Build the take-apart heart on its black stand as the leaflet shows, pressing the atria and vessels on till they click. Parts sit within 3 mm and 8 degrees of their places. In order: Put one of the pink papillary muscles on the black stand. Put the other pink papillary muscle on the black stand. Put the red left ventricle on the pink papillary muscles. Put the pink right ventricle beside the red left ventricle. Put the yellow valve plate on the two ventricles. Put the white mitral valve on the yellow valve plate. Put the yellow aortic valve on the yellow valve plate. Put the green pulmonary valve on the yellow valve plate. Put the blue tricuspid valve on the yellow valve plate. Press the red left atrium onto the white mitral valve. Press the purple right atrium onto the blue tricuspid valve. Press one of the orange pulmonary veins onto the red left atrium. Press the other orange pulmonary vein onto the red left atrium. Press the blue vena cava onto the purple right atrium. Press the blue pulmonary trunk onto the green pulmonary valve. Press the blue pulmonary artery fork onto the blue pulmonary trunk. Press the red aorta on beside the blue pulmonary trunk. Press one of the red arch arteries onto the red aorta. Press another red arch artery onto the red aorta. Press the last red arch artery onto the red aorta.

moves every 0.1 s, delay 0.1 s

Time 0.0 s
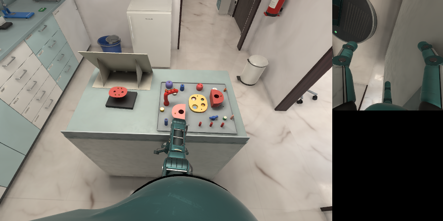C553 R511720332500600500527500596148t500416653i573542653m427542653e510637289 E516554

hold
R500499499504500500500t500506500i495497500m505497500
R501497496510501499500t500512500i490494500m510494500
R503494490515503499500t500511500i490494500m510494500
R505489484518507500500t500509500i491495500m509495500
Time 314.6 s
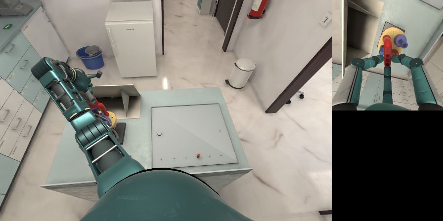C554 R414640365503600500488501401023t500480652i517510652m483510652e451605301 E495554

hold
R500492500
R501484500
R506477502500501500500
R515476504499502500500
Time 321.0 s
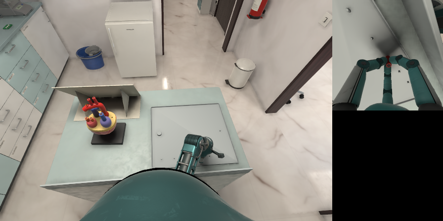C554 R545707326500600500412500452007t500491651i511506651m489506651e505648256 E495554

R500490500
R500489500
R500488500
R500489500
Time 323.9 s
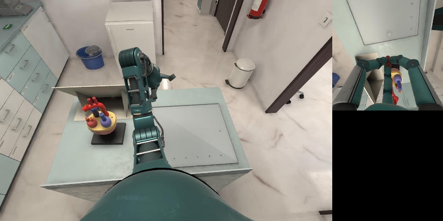C554 R482636369499600496443496418007t500491651i511506651m489506651e484620308 E495554

R440482507500491501500
R439484503500491501500t500522486i470484476m529485477
R439486500500491501500i470484476m529485477
R438489497500491501500i470484476m529485477
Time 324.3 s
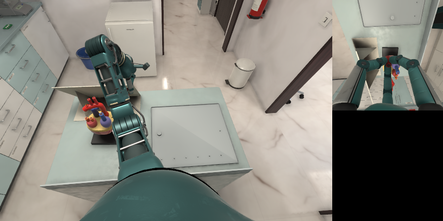C554 R460629372499600495453495412007t500491651i511506651m489506651e471609311 E495554

R437491495500492501500i470484476m529485477
R438495492500492502500i470484476m529485477
R440498489500492502500i470484476m529485477
R446505487500492501500i470484476m529485478
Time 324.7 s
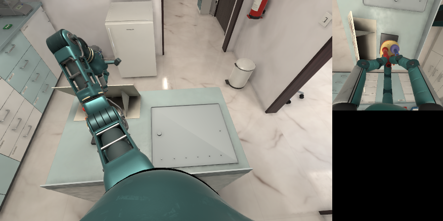C554 R430625370499600494465494406007t500490651i511506651m489506651e457599310 E495554

R453512487500493501500i470484476m529485478
R468520490500496501500i470484476m529485477
R482524494500498501500i470484476m529485477
R493524498i470484476m529485477
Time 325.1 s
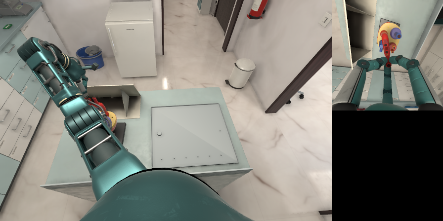C554 R411629365499600494474494404007t500490651i511506651m489506651e448594305 E495554

R499518500i470484476m529485478
R501509501i470484476m529485478
Ri470484476m529485478
Ri470484476m530485477
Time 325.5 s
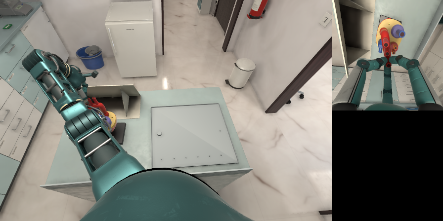C554 R409637364499600493475493403007t500490651i511506651m489506651e448597304 E495554

R500500499i470484476m530485477
Ri470484476m530485478
Ri470484476m530485478
R500501500i470484476m530485478
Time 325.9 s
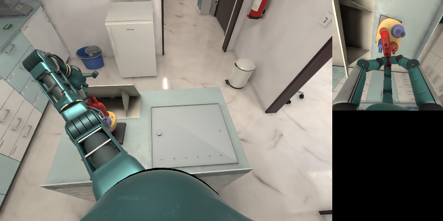C554 R409637364499600494475493403007t500490651i511506651m489506651e448597304 E495554

R500503500500500499500i470484476m530485477
R501504500i469484476m530485477
R500503500i469484476m530485477
R500504500i469484476m530485477
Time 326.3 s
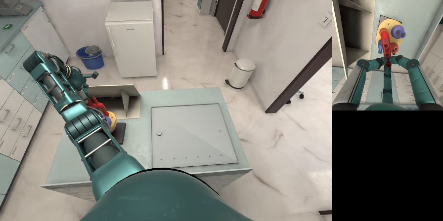C554 R409638364499600494475494403007t500490651i511506651m489506651e448597304 E495554

R500504500i469484476m530485477
Ri469484476m530485477
Ri469484476m530485477
Ri469484476m530485477
Ri469484476m530485477
Ri469484475m530485477
R500502500i469484475m530485477
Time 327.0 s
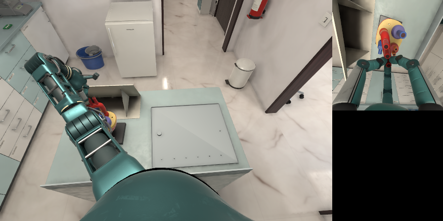C554 R409639364499600494475494403007t500490651i511506651m489506651e448598304 E495554

R500503500i469484475m530485477
R501505500i469484476m530485477
R500505500i469484476m530485477
Ri469484475m530485477
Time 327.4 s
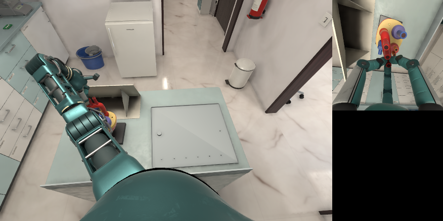C554 R409640364499600494475494403007t500490651i511506651m489506651e448598303 E495554

Ri469484475m530485477
Ri469484475m530485477
Ri469484476m530485477
Ri469484475m530485477
R500502500i469484475m530485477
R500501500t500517490i476487483m524489484
Rt500506497i491495495m509496495
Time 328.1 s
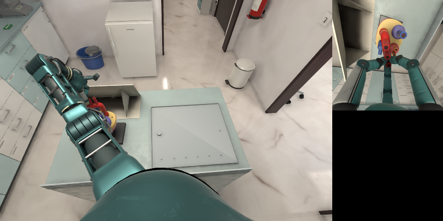C554 R409640364499600494475494403007t500490651i511506651m489506651e448598304 E495554

Rt500499500i501500500m499500500
Rt500499500
Rt500499500i501501500m499501500
Rt500498500i501501500m499501500
Rt500494500i504502500m496502500
Rt500492500i505503500m495503500
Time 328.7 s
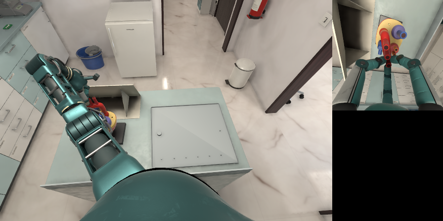C554 R409641364499600494475494403012t500488652i514508652m487508652e448598303 E495554

Rt500494500i504502500
Ri501501501m498501501
hold
hold
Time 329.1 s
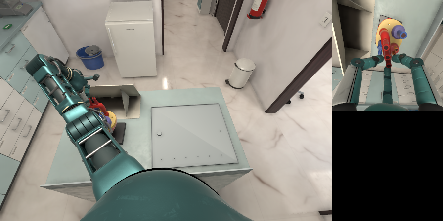C554 R409641364499600494475494403024t500480652i518510653m482510652e448598303 E495554

R500493500t500500501
R501486500
R502478498
R504475495
R511476486
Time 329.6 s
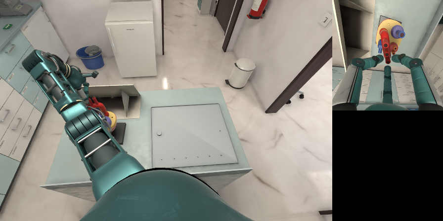C554 R409636364499600494475494403024t500480653i517510653m482510652e448597304 E495554

R518482477
R520489473
R518493476
R514497482
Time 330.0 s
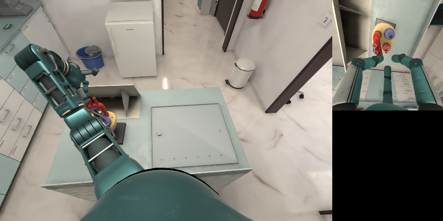C554 R415627356499600494475494403024t500480653i517510653m482510652e449604301 E495554

R510500487
R505502493
hold
hold
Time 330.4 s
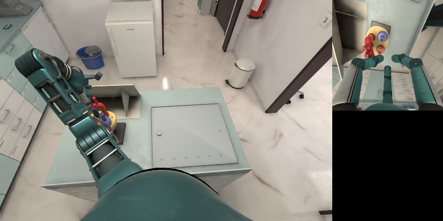C554 R419627350499600494475494403024t500480653i517510653m482510652e451609299 E495554

hold
hold
hold
hold
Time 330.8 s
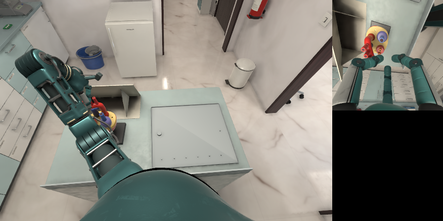C554 R419627350499600494475494403024t500480653i517510653m482510652e451609299 E495554

hold
hold
hold
hold
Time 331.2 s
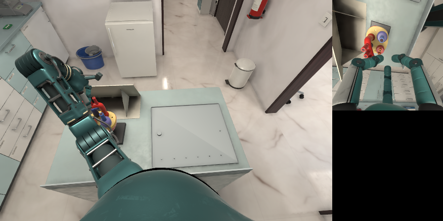C554 R419627350499600494475494403024t500480653i517510653m482510652e451609299 E495554

done
